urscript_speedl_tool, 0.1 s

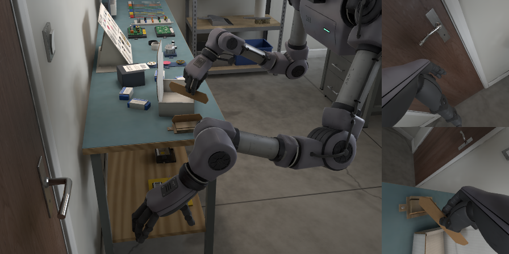R 11 638 1365, -26 95 20, -59 1 -81, 0, tips 15 39 124, 21 52 125, 5 52 125, -12 42 56, -28 39 51. L -55 625 636, 0 100 0, 99 0 17, 96, tips 15 12 123, 26 -105 124, 5 -106 125, -16 -106 122, -40 -102 103. Base. Camera 771, 0 51 86, 100 0 0

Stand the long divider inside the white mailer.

speedl(in_tool([-0.131, -0.044, 0.050, 0.38, 0.06, 0.89]), a=5) # right
rq_move(255) # right
set_thumb([0.000, 0.000, 0.000]) # right
set_index([0.000, 0.000, 0.000]) # right
set_middle([0.000, 0.000, 0.000]) # right
set_ring([0.000, 0.000, 0.000]) # right
set_little([0.000, 0.000, 0.000]) # right
speedl(in_tool([0.000, 0.000, 0.000, 0.00, 0.00, 0.00]), a=5) # left
rq_move(0) # left
set_thumb([0.000, 0.000, 0.000]) # left
set_index([0.000, 0.000, 0.000]) # left
set_middle([0.000, 0.000, 0.000]) # left
set_ring([0.000, 0.000, 0.000]) # left
set_little([0.000, 0.000, 0.000]) # left
set_base([0.000, 0.000, 0.00])
